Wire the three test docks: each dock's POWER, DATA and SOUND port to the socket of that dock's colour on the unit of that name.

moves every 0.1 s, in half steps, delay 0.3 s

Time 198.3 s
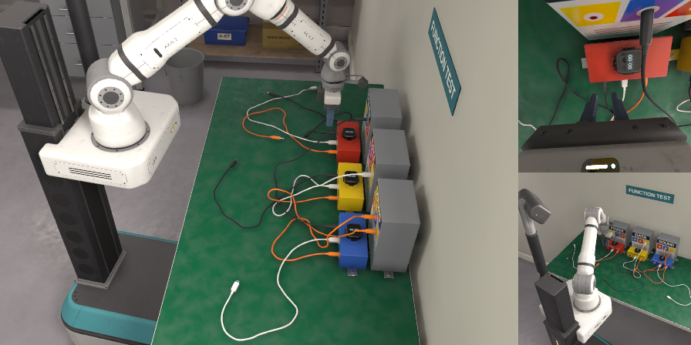C544 R557763581500600499491499400025e486646564

R508542499
R504530500
R500514500
hold
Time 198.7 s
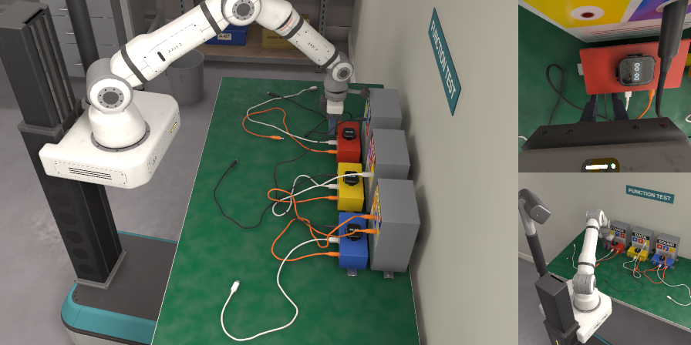C544 R559772581500600499491499400025e490653564

R498500500
hold
hold
R500500500500500500493
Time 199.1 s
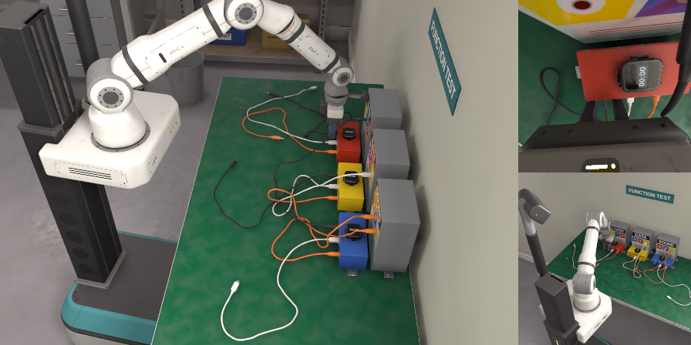C544 R559773581500600499491499400025e490655564

R500502500500500500475
hold
hold
hold
hold
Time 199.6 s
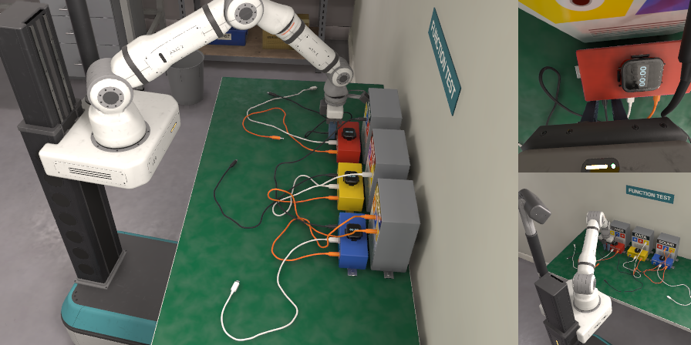C544 R559773581500600499491499400013e490655564

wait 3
R508500499500500498500
R516500499500500496500
R524500496500500494500
R530500496
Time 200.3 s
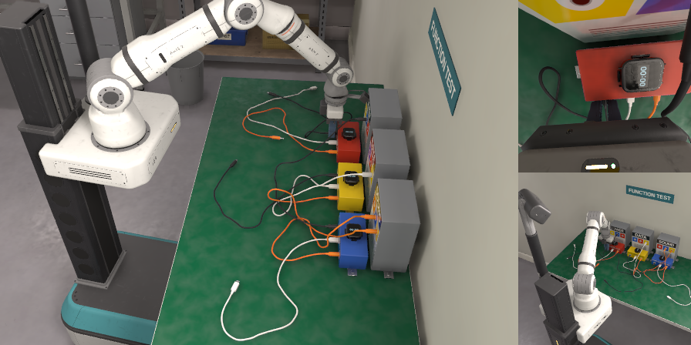C544 R559773581500600499491499400009e490655564

R530500496501500492500
hold
hold
hold
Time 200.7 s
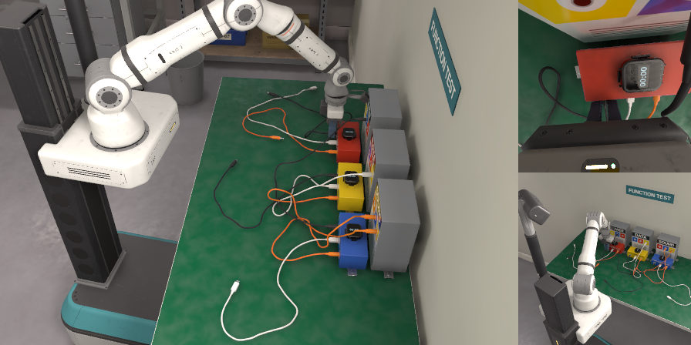C544 R559773581500600499491499400009e491656564

R518500497499500492500
R508500499500500496500
R502500500
R500500500500502498500
hold
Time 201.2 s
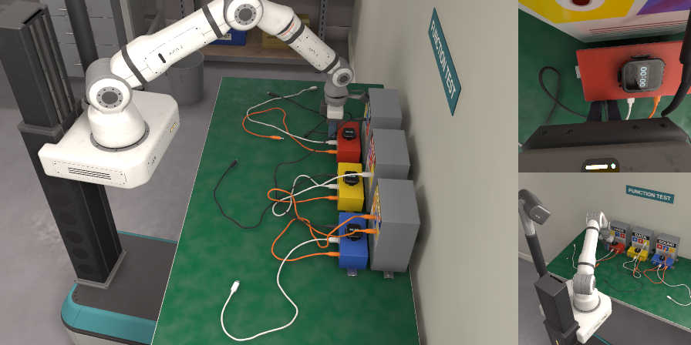C544 R559773581500600500492500400009e491655564

R498500500500500500500
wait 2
R506500498500500498500
R514500497500500496500
R522500497
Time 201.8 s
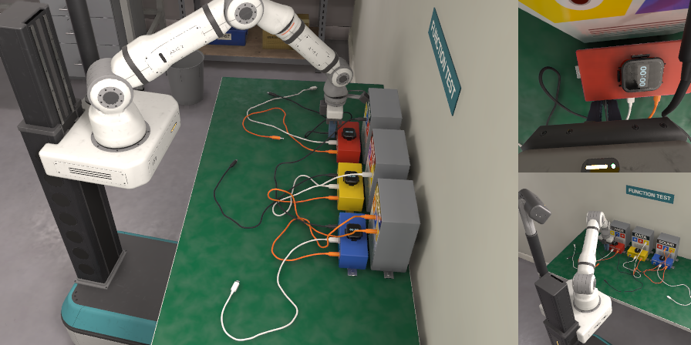C544 R559773581501600500491500400009e490655564

R530500496500500494500
hold
R532500496
hold
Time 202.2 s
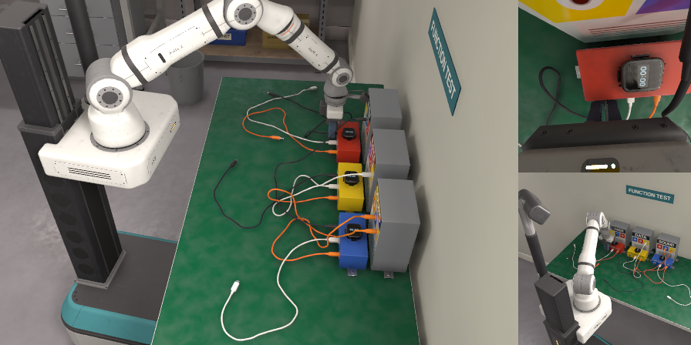C544 R559773581500600500491500400009e491656564

hold
R520500497500500494500
R510500497
R502500500500500496500
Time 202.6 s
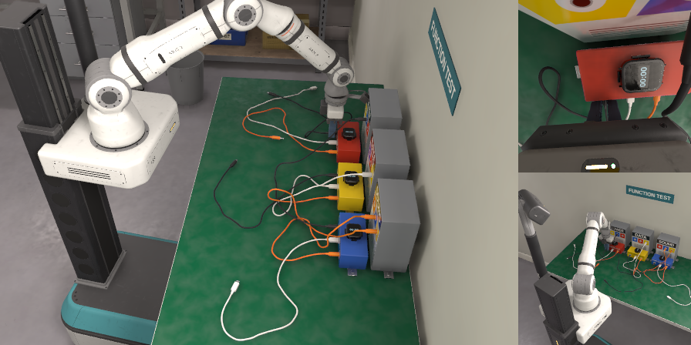C544 R559773581499600499491499400009e491656564

R498500500
hold
hold
R496500500500502500516
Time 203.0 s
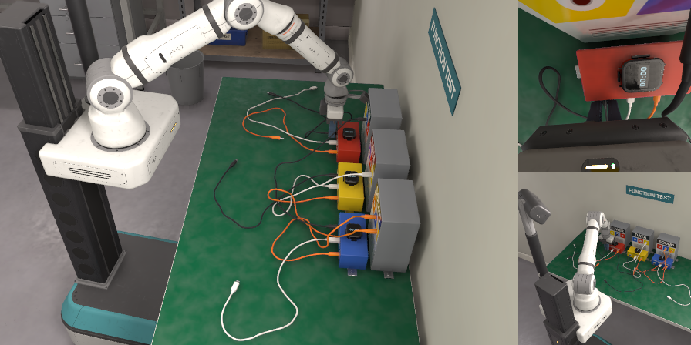C544 R559773581500600499492500400009e490655564

hold
hold
R498498500
hold
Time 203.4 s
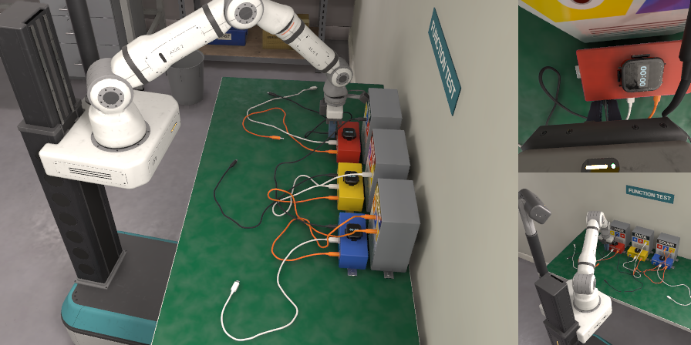C544 R559773581501600499491500400009e490654564

hold
hold
hold
R498484498
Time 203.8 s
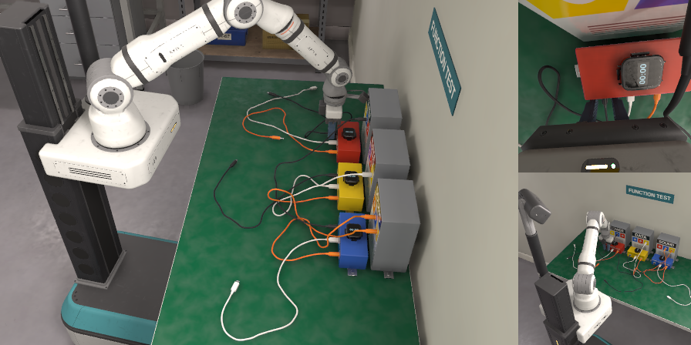C544 R559773581501600499491499400025e490654564

R494466496
R484440495
R468426494
R440438496500504502500
R412466500500506502500
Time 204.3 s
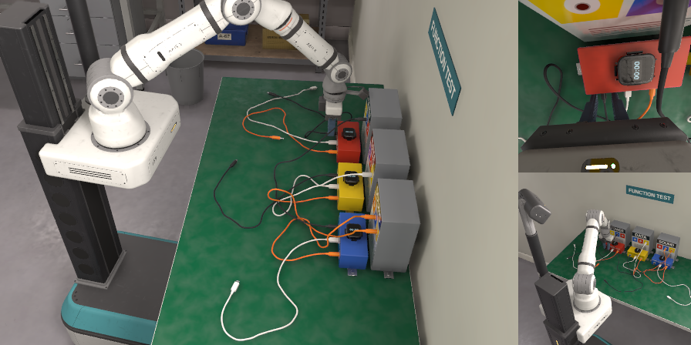C544 R556764580501600499491500400025e487649563

R400494502500508500500
R398512504500508500500
R404524504500508502500
R416528501500508502500
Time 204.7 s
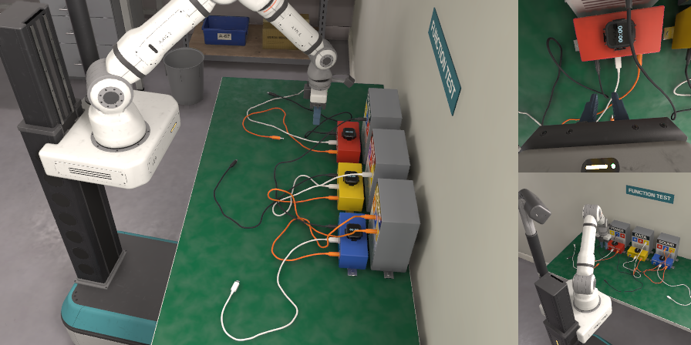C544 R540758580501600500487500401025e476634563

R438524502
R462516500500504500500
R482508501
hold
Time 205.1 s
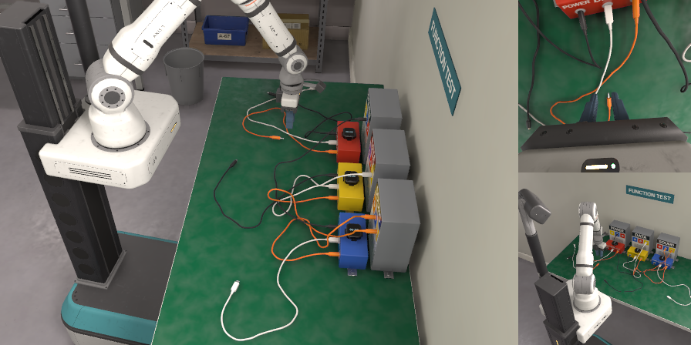C544 R522763580501600500482500402025e471629564

hold
hold
R492510499
R482520499
R474536500
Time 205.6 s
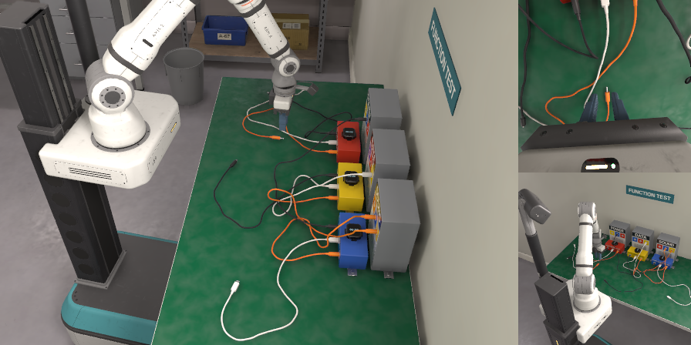C544 R520764581501600500481500402025e471629565

R470544500
R478542499
R492532501
R498524500
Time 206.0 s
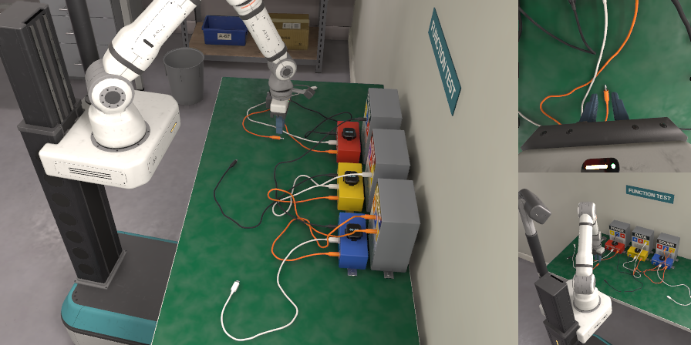C544 R516770580501600500481500402025e473631566

R500514500
R500506500
hold
R500502500500500500475
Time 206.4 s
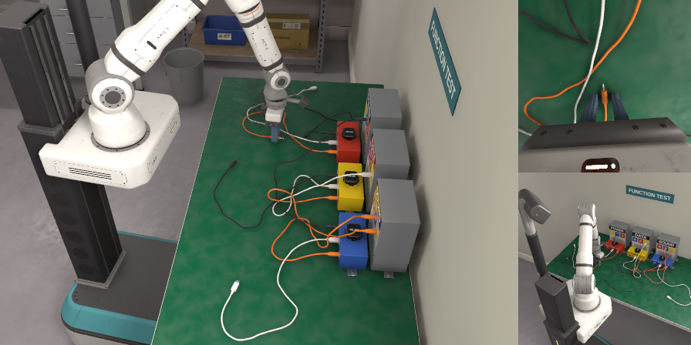C544 R514777581501600500481500402025e476635568

hold
hold
hold
hold
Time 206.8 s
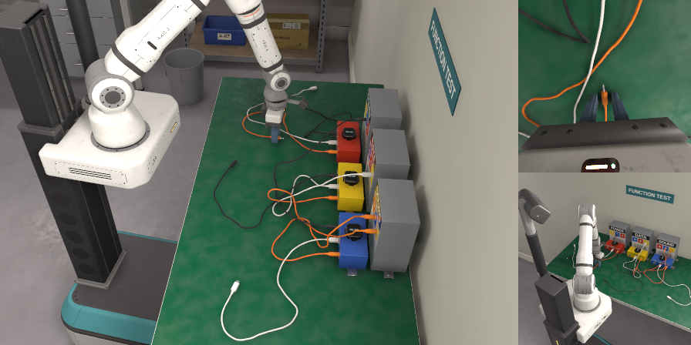C544 R514777581501600500481500402022e476635568

hold
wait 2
R502486498
R502464494
R503434486500498500500
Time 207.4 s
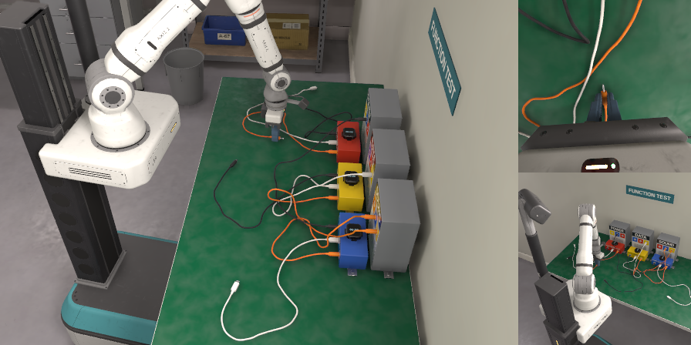C544 R514777581501600500481500402009e476635568

R506412476
R511408455500498500500
R518418435500496500500
R523442416
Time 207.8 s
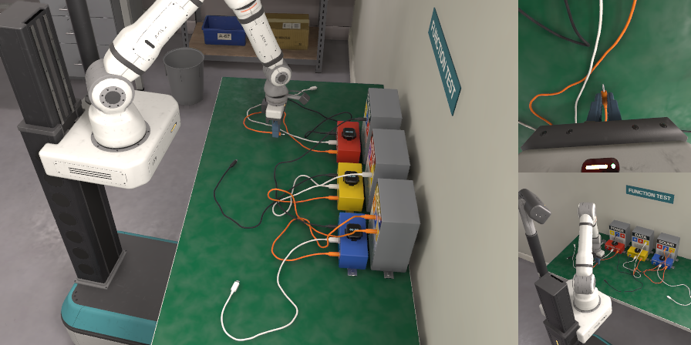C544 R515767578501600500482500402009e469626563

R528464404498498500500
R530478398498496500500
R529482396
R529484394500498500500
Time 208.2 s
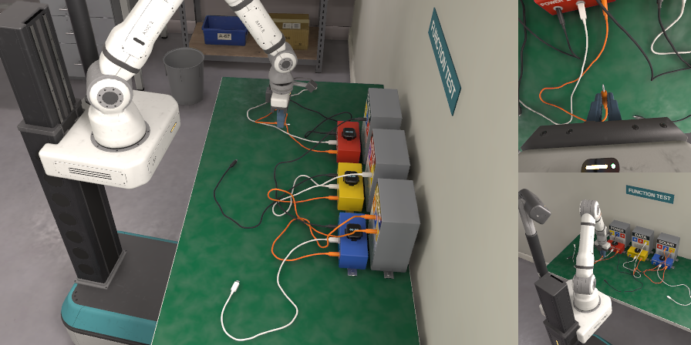C544 R518752563501600500483500401009e463619552

R529484394500498500500
R531486396498498500500
R536486398498496500500
R542488399
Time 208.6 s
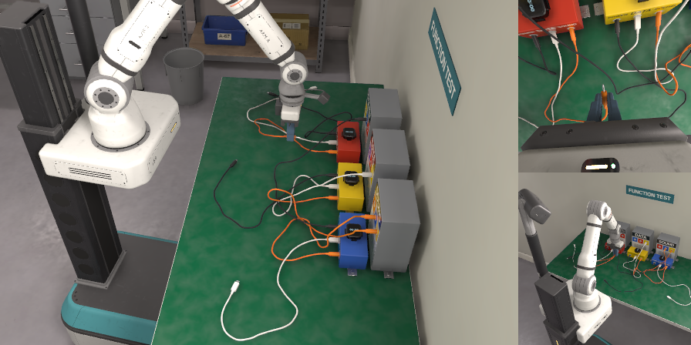C544 R525748541501600500486500401009e464620540

R548492401
R552494403498498500500
R556494406498496500500
R560496410
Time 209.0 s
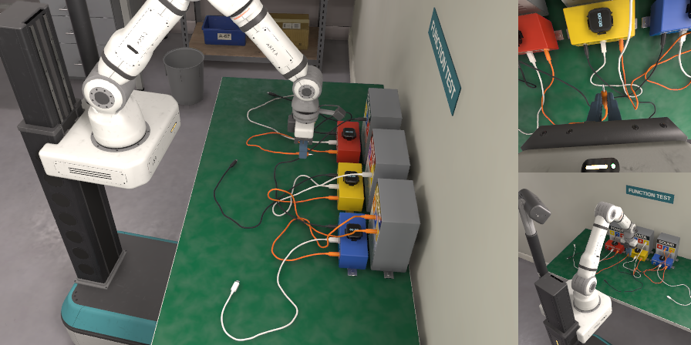C544 R535745516500600500487500401009e468624529

R563498412500498498500
R565502416500498498500
R563504422
R558512436500498500500
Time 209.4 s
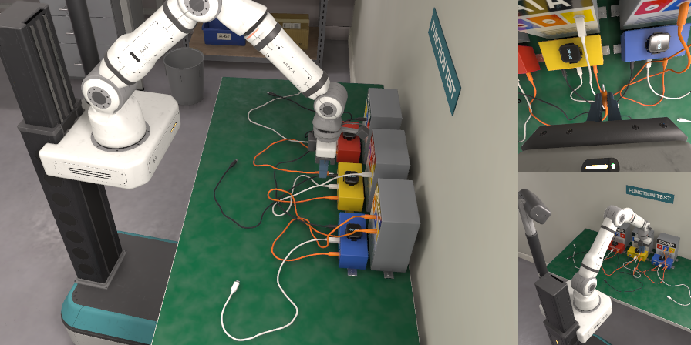C544 R546744498500600499489499401009e475633519

R553518453
R540520471
R527518488498500498500
R514510497
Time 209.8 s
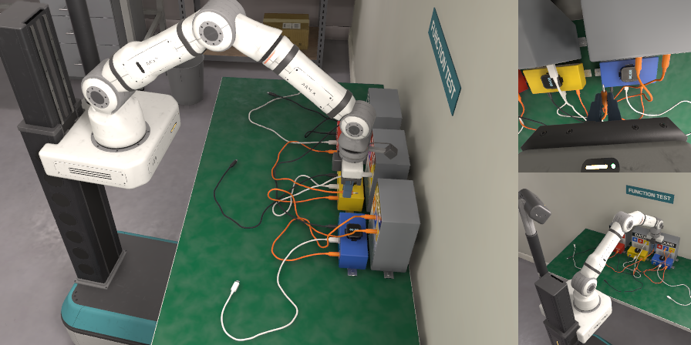C544 R559746483500600500491500400009e483647512

R504504500
R500500500
hold
hold
